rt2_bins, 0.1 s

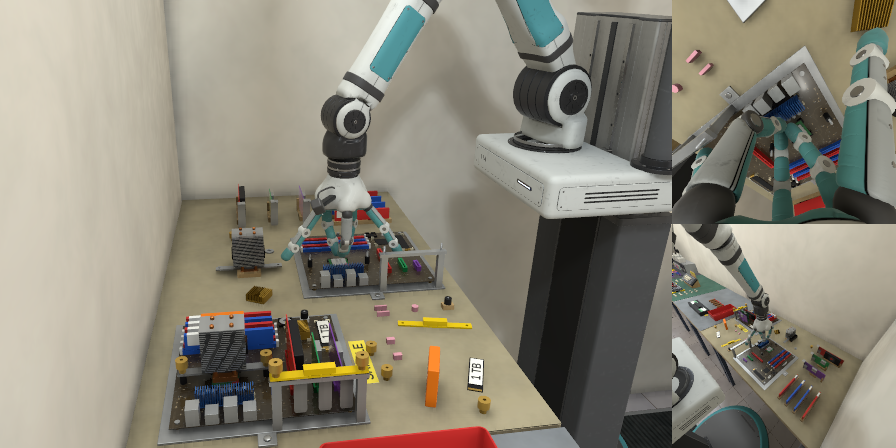R 504 95 869, 1 -1 -100, -2 -100 1, 2, tips 0 -9 144, 106 -35 135, 5 6 149, -8 5 147, -101 -33 138. Base. Camera 706 1086 1332, -18 -91 -38, -98 18 1

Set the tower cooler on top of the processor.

0 134 125 139 128 128 128 185 128 119 128 129 128 128 134 137 127 122 136 128 125 127 125 128 128 128
